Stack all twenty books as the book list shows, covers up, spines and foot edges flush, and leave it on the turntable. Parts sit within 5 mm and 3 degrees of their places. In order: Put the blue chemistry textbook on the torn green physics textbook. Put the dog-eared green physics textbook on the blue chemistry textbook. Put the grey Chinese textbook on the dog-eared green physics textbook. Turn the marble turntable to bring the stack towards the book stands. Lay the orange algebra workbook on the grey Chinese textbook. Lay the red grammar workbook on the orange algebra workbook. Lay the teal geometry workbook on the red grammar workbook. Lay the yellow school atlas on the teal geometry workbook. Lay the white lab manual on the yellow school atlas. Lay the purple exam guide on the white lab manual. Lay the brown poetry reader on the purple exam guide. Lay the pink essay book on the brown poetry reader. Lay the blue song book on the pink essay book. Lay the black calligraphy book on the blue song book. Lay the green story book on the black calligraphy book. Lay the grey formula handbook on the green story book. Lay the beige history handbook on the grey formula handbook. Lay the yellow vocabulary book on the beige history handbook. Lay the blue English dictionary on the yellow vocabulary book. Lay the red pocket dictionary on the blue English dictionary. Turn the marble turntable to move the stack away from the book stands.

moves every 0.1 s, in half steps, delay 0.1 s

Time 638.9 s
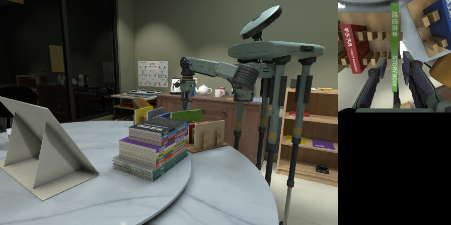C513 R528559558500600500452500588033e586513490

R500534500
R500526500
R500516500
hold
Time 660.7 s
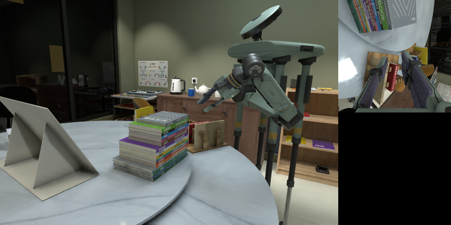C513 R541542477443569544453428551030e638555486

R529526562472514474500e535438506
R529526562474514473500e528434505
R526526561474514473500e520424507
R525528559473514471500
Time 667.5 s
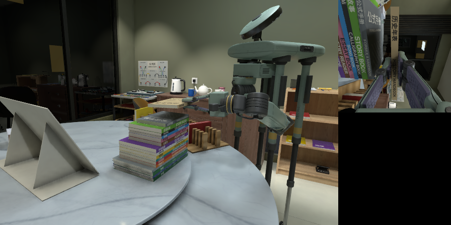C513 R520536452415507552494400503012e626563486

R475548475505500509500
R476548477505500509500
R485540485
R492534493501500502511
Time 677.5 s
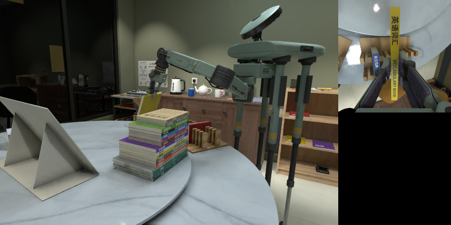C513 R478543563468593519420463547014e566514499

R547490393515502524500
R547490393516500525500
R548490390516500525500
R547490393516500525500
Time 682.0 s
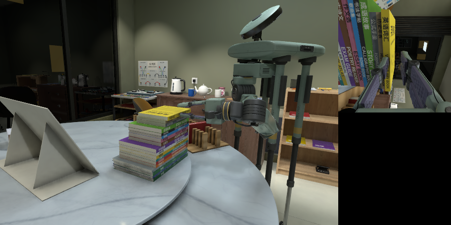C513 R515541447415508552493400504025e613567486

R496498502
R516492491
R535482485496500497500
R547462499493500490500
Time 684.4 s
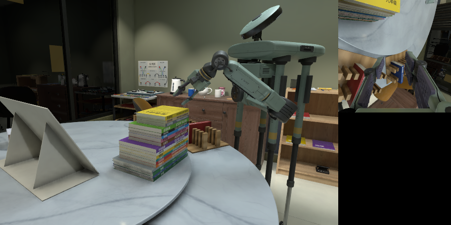C513 R515538503440571537439430537044e627547483

R473538610483500473500
R473536610486500474500e427436499
R471536611484500475500e412436505
R471536611484500475500
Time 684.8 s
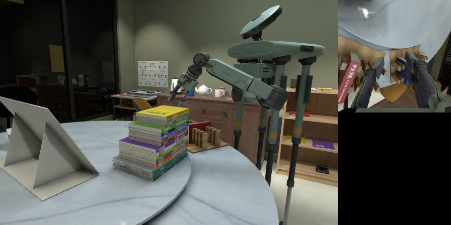C513 R509546526455585527427447543044e616534482

R474536607484500475500
R473536610486500474500
R471536611484500475500
R468534610484500475500
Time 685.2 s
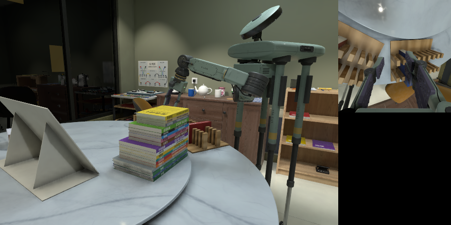C513 R503554551474595515418470549044e588517488

R472534608484500475500
R472534608486500474500e371468581
R472534604485500476500e378480586
R475530588487500480500
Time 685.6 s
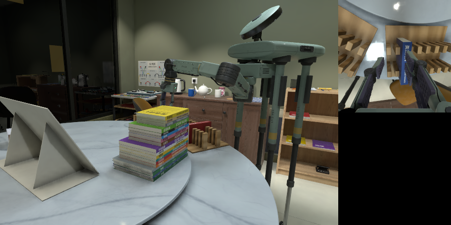C513 R497562573493600504414491551044e562509504

R482524569490500485500
R491514539495500491500
R496504514
hold
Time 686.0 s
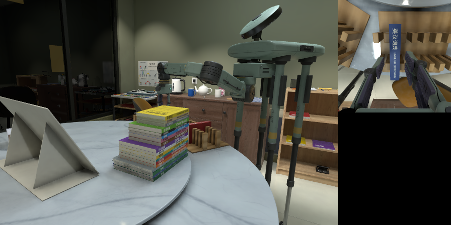C513 R494565583500600499414501551044e552508514

hold
R500520500
R500536500
R500544500
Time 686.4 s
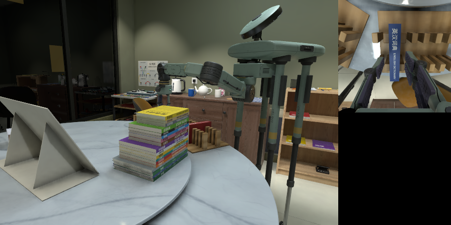C513 R494567583500600500414500551044e552509513

R500540500501500502500
R501534502
R500526500
R500516500
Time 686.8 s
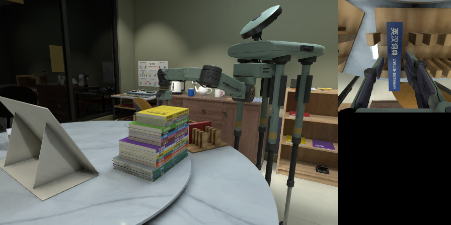C513 R494575583499600500414499551044e551512512

hold
hold
R500498500500500500460
R500498500500500500460
R500500500500500500460
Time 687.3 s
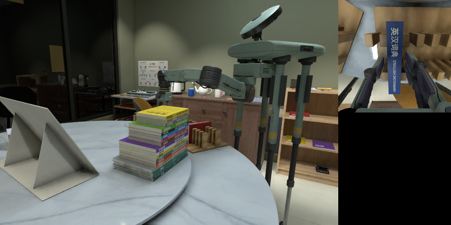C513 R494576583499600500414499551043e551513512

R500500500500500500460
hold
hold
hold
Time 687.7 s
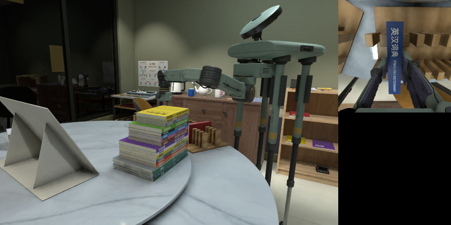C513 R494576583499600500414499551026e551513512

hold
R500494500
R500462500
R500424500
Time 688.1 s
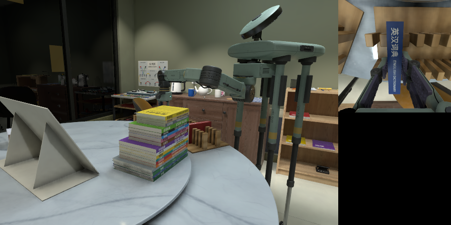C513 R494576583499600500414499551026e551513512

R500394500
R502388495501500502500
R510404463507500510500e545472474
R520436428512500518500e578502430
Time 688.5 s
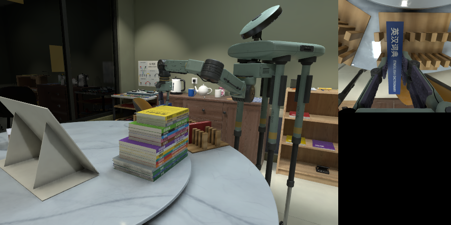C513 R494555582498600501414498551026e557504512

R528458401516500525500
R529466394517500527500
R529470394517500527500
R528470392517500527500
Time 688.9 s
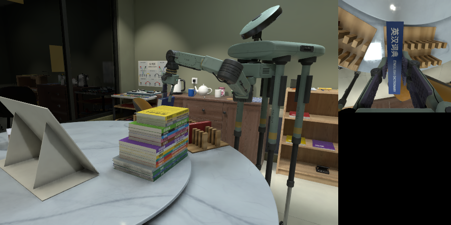C513 R499547564482598511416479550026e574508497

R529468389518500529500
R528468392518500529500e610578455
R527468390518500529500
R525468391518500529500
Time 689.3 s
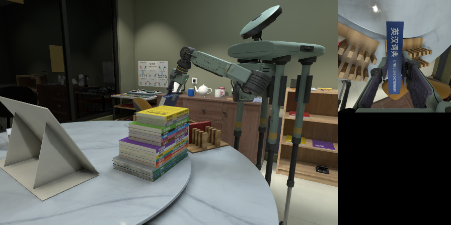C513 R505541542462590523423456546026e599521485

R525468391518500529500
R525466391518500529500
R523466390519500531500
R522466393519500531500
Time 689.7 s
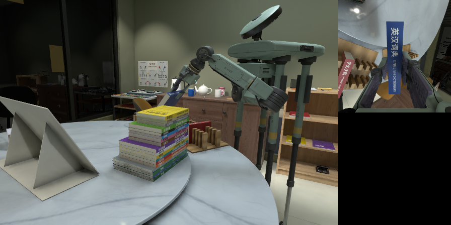C513 R510534520445576534434435539026e617538482

R521468391517500532500
R521472391517500532500
R520480385520498533500e511572512
R520490385521500534500
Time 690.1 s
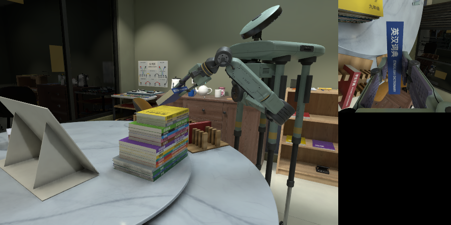C513 R515528497430558543451418530026e625552483

R516500382522500536500
R514504386522500536500
R511506390521498534500
R508506393520498533500
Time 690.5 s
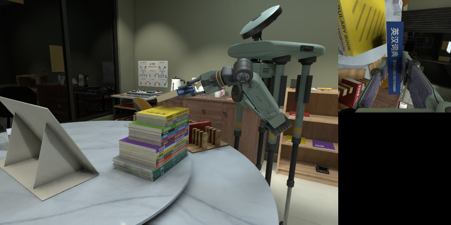C513 R519527473419532550473405517026e623564486

R506504410517500527500
R503502430514500522500
R500500462
R498498488503498505500
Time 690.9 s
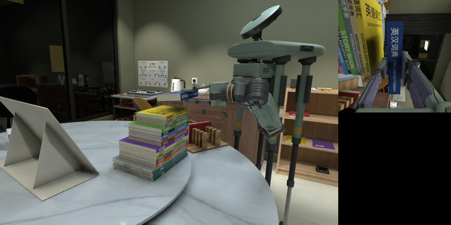C513 R521528452415507552494400504026e617567486

hold
hold
hold
hold
R493516499503502505500
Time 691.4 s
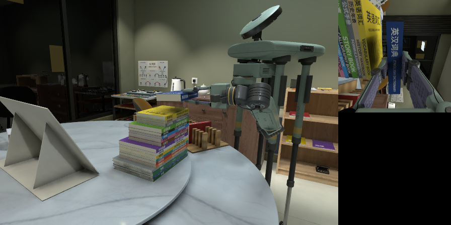C513 R520528452415507552494400503026e617568486

R486534496506502506500
R482546496507502508500
R485542497504500507500
R492536498503500505500
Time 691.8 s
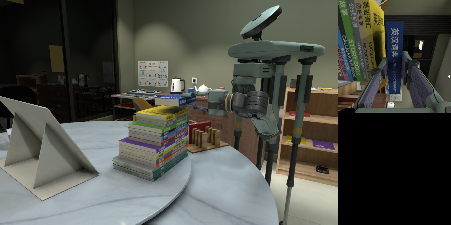C513 R518535451415502553498400501026e614573488

R497530499501500502511
R498518501
hold
hold
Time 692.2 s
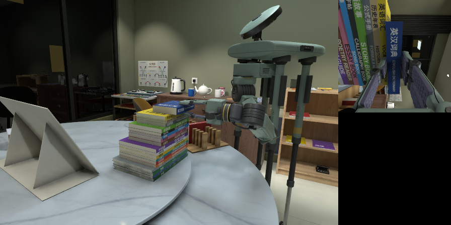C513 R517540451415500553500400500031e614575489

R505500497
R529500482
R549496469499500498500
R539476475496500493500
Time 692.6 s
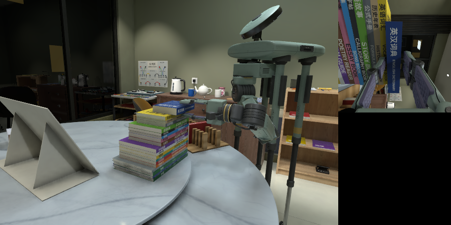C513 R519540450415500553500400500037e615575489

R511458494492500486500
R487466509492500489500
R476486515
R470500516
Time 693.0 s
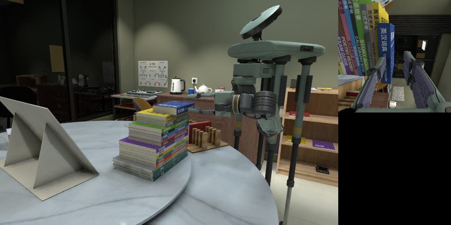C513 R523534448415508553493400504037e617567486

R471500518
R476500515
R482500512
R489500506
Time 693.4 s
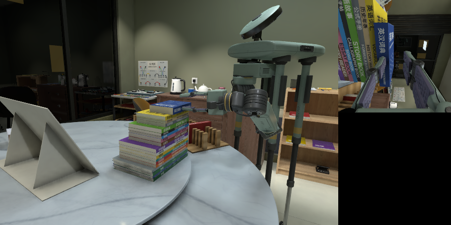C513 R517534451415508552493400505037e614568486

R496500502
R516494491
R533484485499500498500
R543462491494500489500
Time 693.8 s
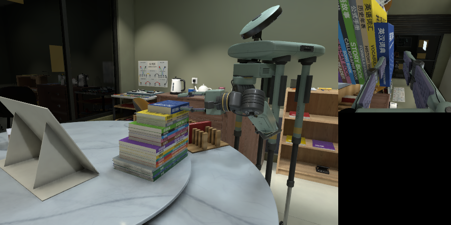C513 R517534451415508553493400505037e614568486

R539444504490500481500
R531434515486500478500
R527440517486500478500
R516464512
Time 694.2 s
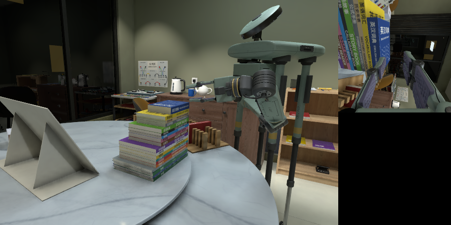C513 R525524451417520551482402511037e619558484

R506486503497500495500
hold
hold
R509510534491506491509
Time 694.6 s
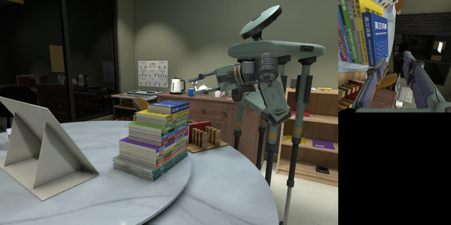C513 R527519452418528550476404514037e621552483

R521522568481510481500
R526534590473512476500
R527542592472514474500
R524548591471514472500
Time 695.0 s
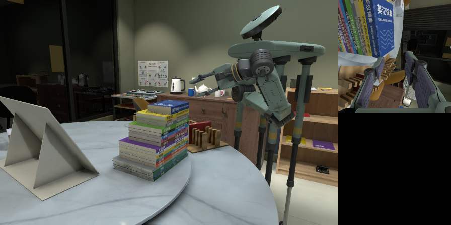C513 R530523464424541551468409526046e626553484

R523550592471514472500
R523548592471514472500e518502504
R523548590472516474500e514492501
R521548589471516472500e516482500
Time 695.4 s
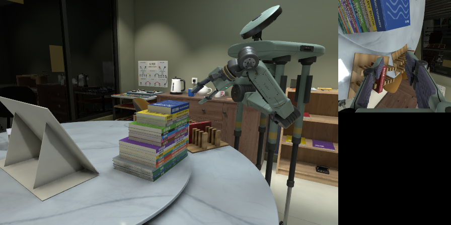C513 R535533482439564546455424546046e632554485

R519548585471514472500e525454500
R518546584472514474500e518446499
R516548585474514473500e508448498
R514548581474514473500e491450496
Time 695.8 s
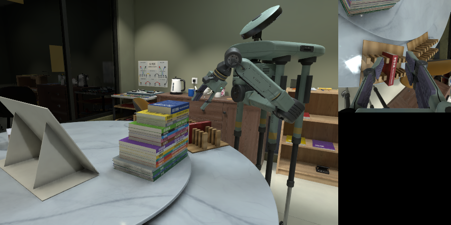C513 R538543500457583536448445565046e636547485

R513548579471514472500e492426498
R513546575472514474500e481422499
R511546571472514474500e469430496
R508548566474514473500
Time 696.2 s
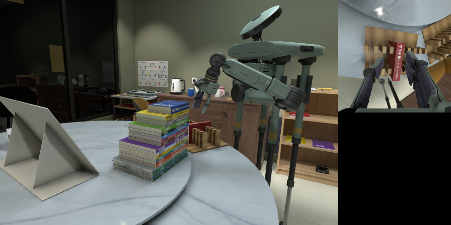C513 R541553516477595521447469579046e635534484

R506544558475512475500
R505540547477510478500
R502534533483508484500
R500522516490506490500
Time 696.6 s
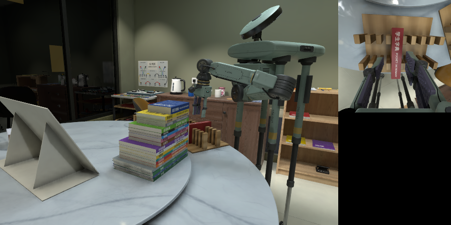C513 R543562529495600504450494587046e623522484

hold
R500500500500500500500
hold
R500502500
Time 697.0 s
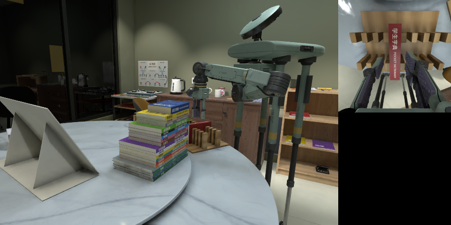C513 R543565531500600500452500588046e618519484

R499518503
R499534503
R498542501
R500540500
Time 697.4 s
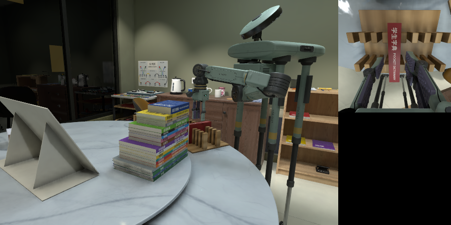C513 R542568531500600500452500588046e618521484

R500534500
R500526500
R500514500
hold
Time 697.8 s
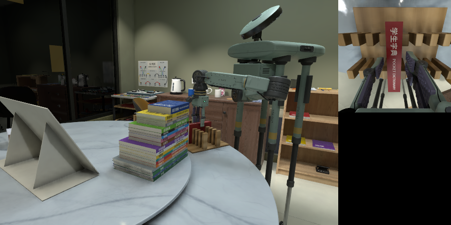C513 R542576531500600500452500588046e618524483

R500500500
R500500500501498502460
R500500500500500500460
R500500500500500500460
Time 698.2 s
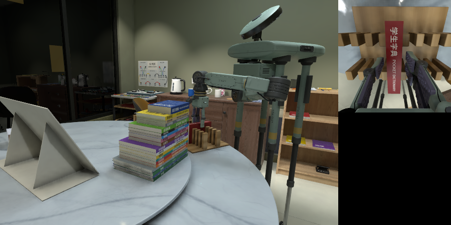C513 R542576531499600500452500588044e619525483

R500500500500500500462
hold
hold
hold
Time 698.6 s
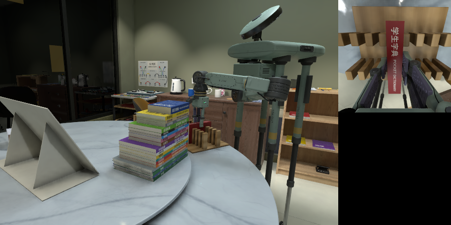C513 R542576531499600500452500588028e619525483

hold
R500494500
R500464500
R499428498
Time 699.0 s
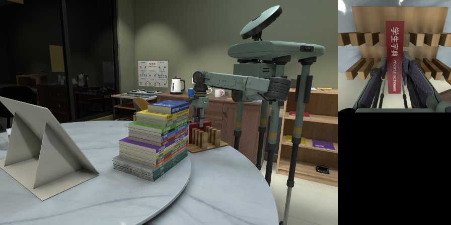C513 R543576531499600500452500588028e619525483

R500400500e493458508
R501390497503500501500e506440515
R503402485508498507500e537444519
R504422469515494515500e559482512
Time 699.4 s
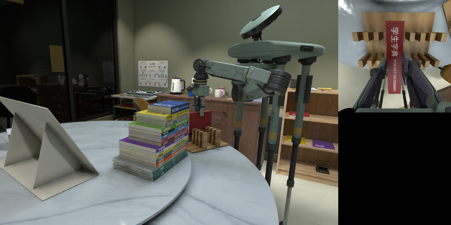C513 R542558531499600501452499588028e619516485

R502438453523490522500e566528501
R499446444527490524500
R498452437527490524500
R494452435526490527500
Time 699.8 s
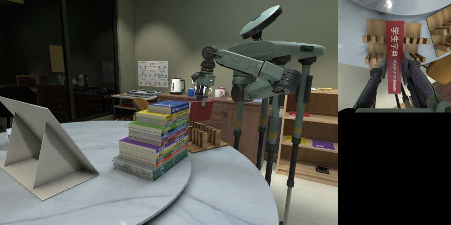C513 R543544522485598515449480583028e631518486

R493450431528488526500
R490450431528488526500
R487450430528490526500
R487452430525490525500
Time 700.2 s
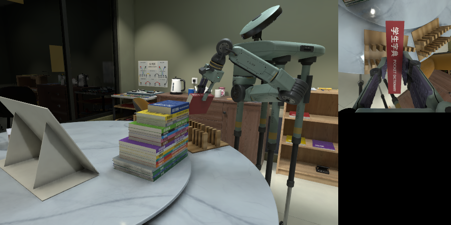C513 R542534508466589532449454573028e638528486

R486452428525488525500
R484450429526488527500
R481452431528490526500
R477454428528490526500
